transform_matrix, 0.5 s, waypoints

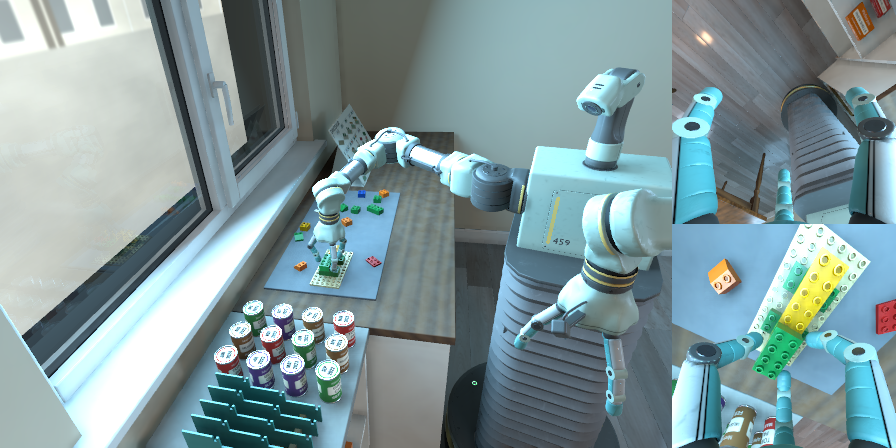R 136 -658 78, -1 -7 -100, -19 98 -7, 57, tips 0 -36 146, 32 18 147, -31 18 147. L 511 -16 320, 0 0 -100, 0 -100 0, 142, tips 0 82 147, 71 -41 147, -71 -41 147. Base. Camera 1050 -119 841, -75 -42 -51, -45 89 -7
right matrix: -0.981 -0.193 -0.006 0.136 -0.192 0.979 -0.074 -0.658 0.020 -0.072 -0.997 0.078; gripper: 0.057; thumb: 0.000 -0.036 0.146; index: 0.032 0.018 0.147; middle: -0.031 0.018 0.147
left matrix: 1.000 0.000 -0.002 0.511 0.000 -1.000 0.002 -0.016 -0.002 -0.002 -1.000 0.320; gripper: 0.142; thumb: 0.000 0.082 0.147; index: 0.071 -0.041 0.147; middle: -0.071 -0.041 0.147
base: 0.000 0.000 0.000

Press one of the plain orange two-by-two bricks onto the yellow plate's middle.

right matrix: -0.922 -0.386 -0.006 0.059 -0.385 0.921 -0.060 -0.680 0.029 -0.053 -0.998 0.119; gripper: 0.046; thumb: 0.000 -0.033 0.147; index: 0.028 0.017 0.147; middle: -0.029 0.017 0.147
left matrix: 1.000 0.000 -0.002 0.511 0.000 -1.000 0.003 -0.015 -0.002 -0.003 -1.000 0.319
